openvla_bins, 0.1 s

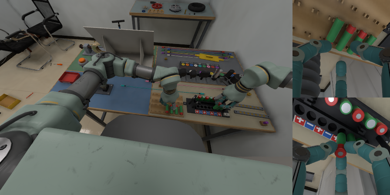R 438 34 577, 0 52 85, 99 12 -7, 13, tips 0 -15 146, 11 7 147, -12 7 146. L 145 41 599, 21 52 83, 62 -72 30, 33, tips 0 24 147, 22 -13 147, -21 -12 146. Base. Camera 617, 0 -51 -86

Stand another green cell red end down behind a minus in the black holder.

128 128 128 128 128 128 0 128 128 128 128 128 128 128 128 128 128 130 131 128 128 128 60 128 128 128 128 128 128 128 128 128 128 128 128
